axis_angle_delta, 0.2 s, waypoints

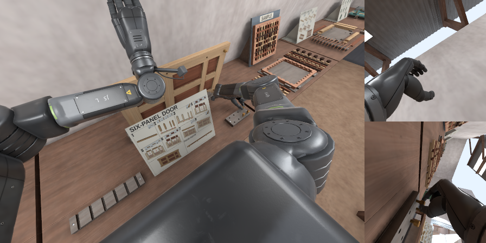R 274 -701 50, -79 -23 -57, 27 -96 0, 4, tips 15 32 124, 16 57 126, 7 44 72, -10 40 64, -21 39 57. L 494 -178 560, 98 -18 1, 2 7 -100, 60, tips 15 -9 124, 21 -84 126, 4 -84 126, -12 -84 122, -27 -87 109. Base. Head -35 55. Camera 50 -43 672, 47 -33 -82, -57 -82 0

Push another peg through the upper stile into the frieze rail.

right position: 0.0 0.0 0.0; gripper: 0.0; thumb: 0.1 0.9 -0.3; index: 0.2 -0.9 -0.3; middle: 0.0 0.0 -0.3; ring: 0.0 0.0 -0.3; little: 0.1 0.0 -0.3
left position: 0.0 0.0 0.0; rotation: -0.67 -0.07 0.74 0.1; gripper: 6.0; thumb: -0.1 0.1 0.0; index: 0.0 0.0 0.0; middle: 0.0 0.0 0.0; ring: 0.0 0.0 0.0; little: 0.0 0.0 0.0
base: 0.0 0.0 0.0
